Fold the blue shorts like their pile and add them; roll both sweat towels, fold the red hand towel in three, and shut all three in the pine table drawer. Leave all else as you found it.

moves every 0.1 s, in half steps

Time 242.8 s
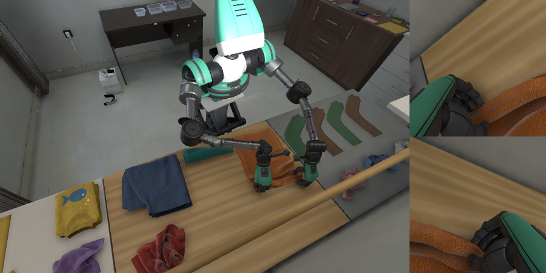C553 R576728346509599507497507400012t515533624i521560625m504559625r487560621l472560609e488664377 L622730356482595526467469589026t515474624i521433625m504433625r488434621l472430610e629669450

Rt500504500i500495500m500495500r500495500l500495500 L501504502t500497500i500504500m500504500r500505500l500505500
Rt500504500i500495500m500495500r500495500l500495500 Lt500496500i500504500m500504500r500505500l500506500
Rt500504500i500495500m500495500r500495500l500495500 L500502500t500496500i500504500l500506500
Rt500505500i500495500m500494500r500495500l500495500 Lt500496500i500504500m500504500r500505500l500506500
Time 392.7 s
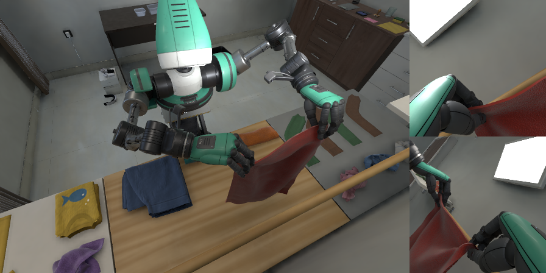C553 R525602307570571488570429488001t518539624i523557627m505553626r488547621l472549610e432643357 L579603327515574434474567570000t515460625i521449626m503452626r488453622l472451609e583599459

hold
hold
hold
hold
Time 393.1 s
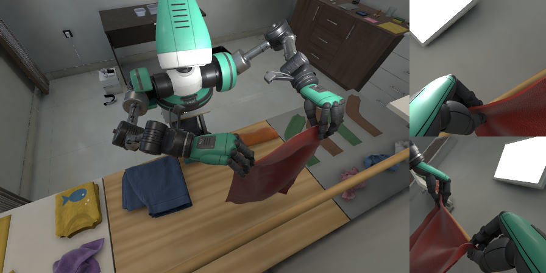C553 R525602307570571488570429488001t518539624i523557627m505553626r488547621l472549610e432643357 L579603327515574434474567570000t515460625i521449626m503452626r488453622l472451609e583599459

hold
hold
hold
hold
R500504497 L498504501
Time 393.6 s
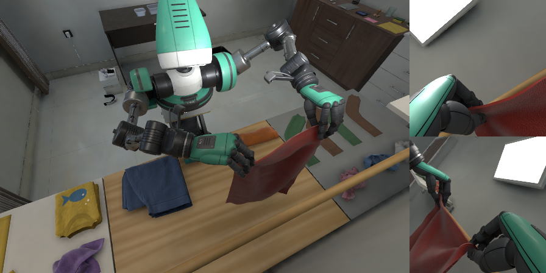C553 R525602307570571488570429488001t518539624i523557627m505553626r488547621l472549610e432643357 L579603327515574434474567570000t515460625i521449626m503452626r488453622l472451609e583599459

R504508492 L500510500
R507512485 L499518498
R507514480500502500500 L499524496
R508518477 L500526497
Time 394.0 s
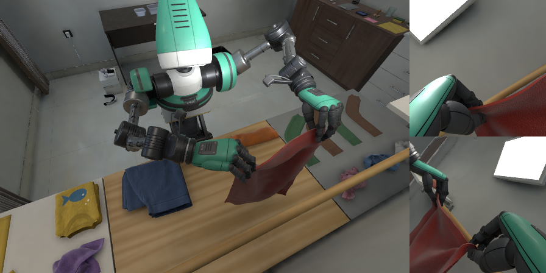C553 R526605304570571488570429487001t518539624i523557627m505553626r488547621l472549610e433643357 L579606327515574434474567570000t515460625i521449626m503452626r488453622l472451609e583600458

R509518476500502500500 L499526498
R509516478500502500500 L499524498
R509516478 L499524498
R508518477500502500500 L499524498
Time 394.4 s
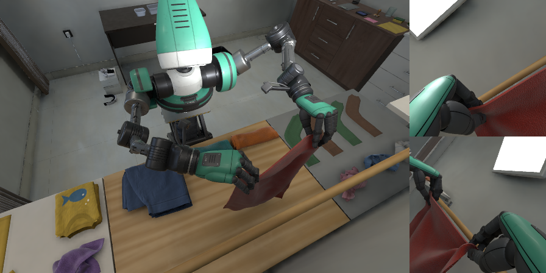C553 R528609299569571487570429487001t518539624i523557627m505553626r488547621l472549610e436643357 L579612326515574434474567570000t515460625i521449626m503452626r488453622l472451609e585601458

R508516477 L498526497
R507514480500502500500 L500522497
R505512484 L500518497
R503510488498502501500 L500514500
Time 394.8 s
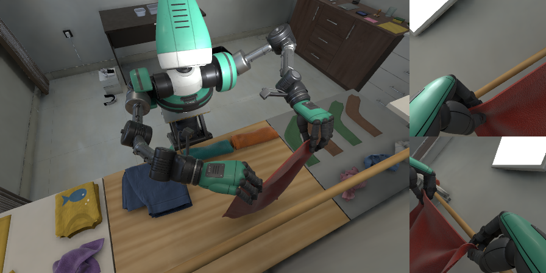C553 R530612295569571487569429486001t518539624i523557627m505553626r488547621l472549610e439643358 L579616326515574434474567570000t515460625i521449626m503452626r488453622l472451609e586603457

R503506490 L498510501
R502504496500502500500 L498504501
hold
hold
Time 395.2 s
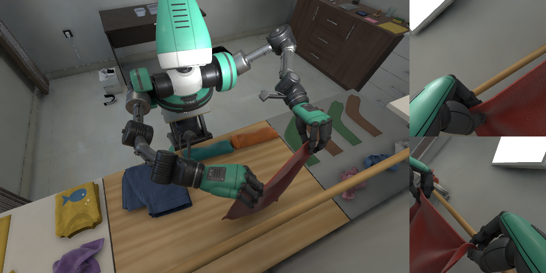C553 R531614293569571486569429485001t518539624i523557627m505553626r488547621l472549610e440643358 L579618325515574434474567570000t515460625i521449626m503452626r488453622l472451609e586603457

hold
hold
hold
hold
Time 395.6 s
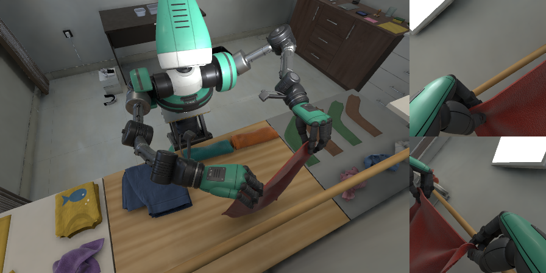C553 R531614293569571486569429485001t518539624i523557627m505553626r488547621l472549610e440643358 L579618325515574434474567570000t515460625i521449626m503452626r488453622l472451609e586603457

hold
R498508501 L500508503
R498520504 L498520504
R496530508 L498532507503500500500
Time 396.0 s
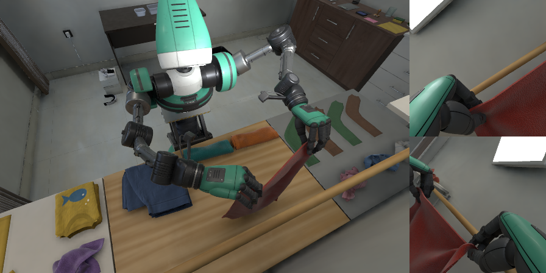C553 R530616294569571486569429485001t518539624i523557627m505553626r488547621l472549610e439645358 L579620326515574434475567570000t515460625i521449626m503452626r488453622l472451609e587604457

R494534512501500502500 L495534514
R492532523501500504500e468532497 L491532522507500502500
R488526534502500506500e460528497 L490526530510500503500
R485522541502498506500e460528500 L489522536511500504500
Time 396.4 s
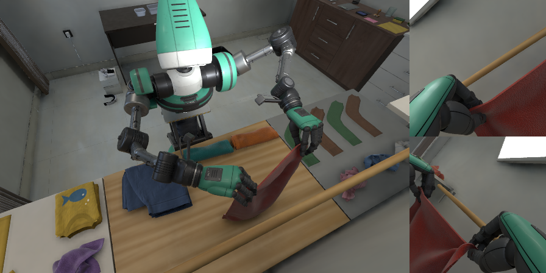C553 R529622298567573486571431485001t518539624i523557627m505553626r488547621l472549610e432652357 L577627330514577438473563573000t515460625i521449626m503452626r488453622l472451609e589606460

R484524542502498506500 L486522538512500503500
R487526539502500506500 L488522534514500505500
R487528537502500506500 L491526532514500505500
R488528534502498509500 L490528530514500505500
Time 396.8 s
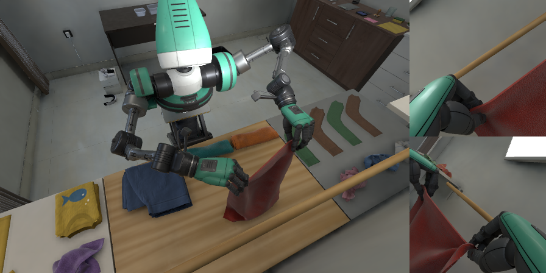C553 R526628306564575486574434484001t518539624i523557627m505553626r488547621l472549610e425658357 L575632337511583445471556578000t515460625i521449626m503452626r488453622l472451609e589606465

R488528534502498509500 L490528530514500505500
R488528534502500506500 L491528529514502505500
R488530534502500506500 L491530529514502505500
R489528533503500508500 L490530527514500505500
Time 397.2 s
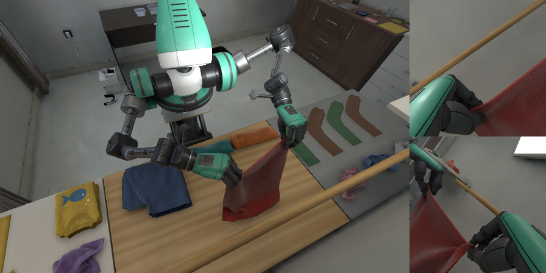C553 R523635313560579487577438483001t518539624i523556627m505553626r488547621l472549610e419662358 L573639344508588453470547583000t515460625i521449626m503452626r488453622l472451609e590608468

R489530533502500509500 L490530527515500504500
R488528531500498507500 L490528527516500505500
R487530532502498506500 L490528527515500507500
R488528534503500508500 L490530527514500505500
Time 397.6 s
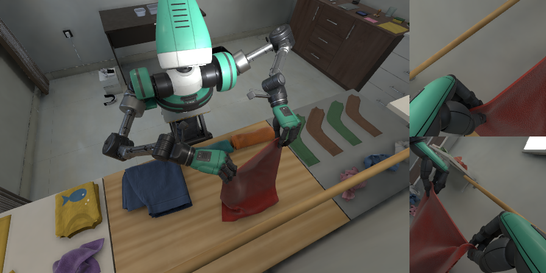C553 R521641320556582488580443483001t518539624i523556627m505553626r488547621l472549610e414665359 L571645350504593463468537587000t515460625i521449626m503452626r488453622l472451609e591608470

R489530533502500509500 L490530527515500504500
R489528533500500507500e473504507 L491528529516500505500
R488530534503500508500 L490530527515500507500
R488530534503498508500 L490530527515500507500
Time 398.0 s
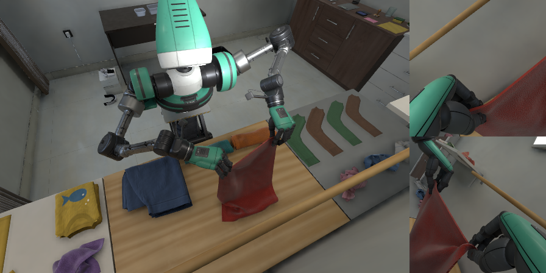C553 R518648327552585489583447482001t518539624i523556627m505553626r488547621l472549610e408666361 L569652356501596473467526591000t515460625i521449626m503452626r488453622l472451609e592610472

R489530533502498506500 L492530526516500505500
R488530531500500507500 L492530526515500504500
R488530531502500509500 L490530527514500505500
R489530533503500508500 L490530527515500507500
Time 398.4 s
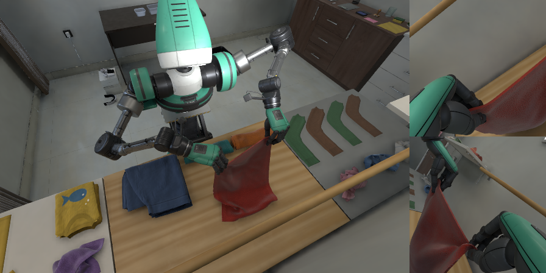C553 R515654334547588490586452482001t518539624i523556627m505553626r488547621l472549610e404668363 L567659362497598483466515593000t515460625i521449626m503452626r488453622l472451609e593611473

R489530533502500506500 L492532526516500505500
R489530533500498507500 L492532526516500505500
R488530531502498509500 L492530526514500505500
R489530533503498508500 L491530524514500505500
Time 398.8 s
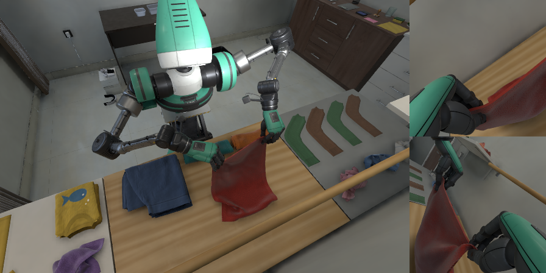C553 R513661341543590491588457482001t518539624i523556627m505553626r488547621l472549610e400670365 L565666368493600494465503594000t515460625i521449626m503452626r488453622l472451609e593613473

R489530533503500508500 L490530527514500505500
R488530534502498509500 L490532527514502505500
R487530532500498507500 L492532526512500503500
R488530531502498506500 L492532526514500505500
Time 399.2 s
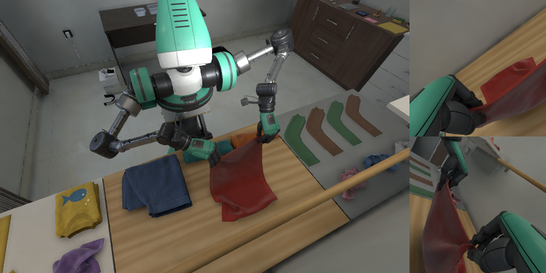C553 R511668348538592492591461482001t518539624i523556627m505553626r488547621l472549610e396671367 L563673374490599503465493594000t514460625i521449626m503452626r488453622l472451609e594614474

R489530533503498508500 L489530526512500506500e508516501
R489530533502498509500 L489530526512500506500
R488532531502498509500 L492532526512500503500
R488530531502498509500 L492532526512500503500
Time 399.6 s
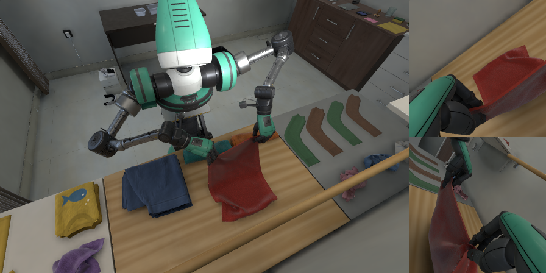C553 R508675354533594494593467483001t518539624i523556627m505553626r488547621l472549610e393673369 L561679380486598512466484593000t514460625i521449626m503452626r488453622l472451609e596617474

R488530531502498506500 L491530524514500505500
R491528529502498506500 L492528523512500503500
R493524525502500506500 L493526520510500503500
R494516519501500504500 L495518516507500502500
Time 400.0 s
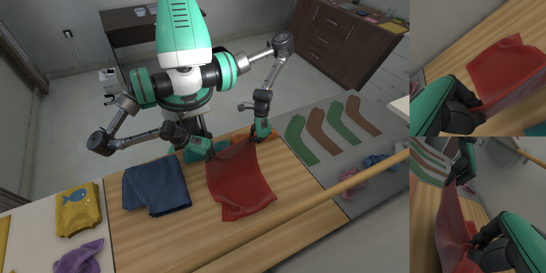C553 R506681360529596496594471483001t518538624i523556627m505552626r488547621l472549610e391674370 L559686385484597520466475591000t514460625i521449626m503452626r488453622l472451609e596618474

R495512514501500504500 L496512511505500504500
R496506508
L498502501
Rt502535482
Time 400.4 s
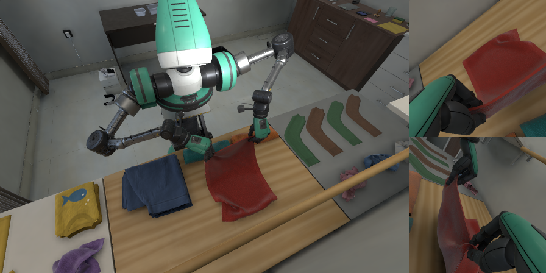C553 R505683362527596496595473483001t518538624i523556627m505552626r488547621l472549610e391674371 L558687387482596522467473590000t514460625i521449626m503452626r488453622l472451609e596619474

hold
hold
B498500500
B488500500
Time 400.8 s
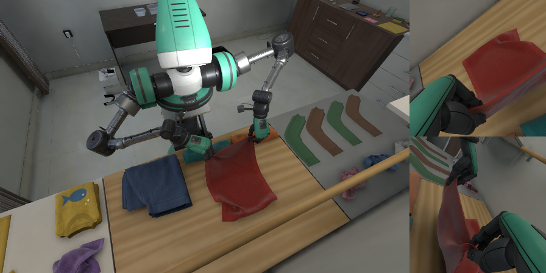C553 R505683362527596496595473483001t518538624i523556627m505552626r488547621l472549610e391674371 L558687387482596523467473590000t514460625i521449626m503452626r488453622l472451609e596619474

B473500500
B463500500
L496492515 B465500500
R498496507497500500500 B477500500
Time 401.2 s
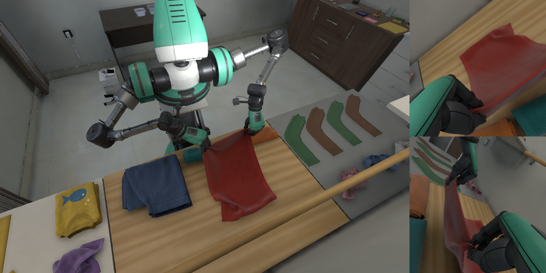C553 R500682376527596496595473483001t518538624i523556627m505552626r488547621l472549610e386674383 L553687400482596522467473590000t514460625i521449626m503452626r488453622l472451609e592619486

hold
hold
hold
hold
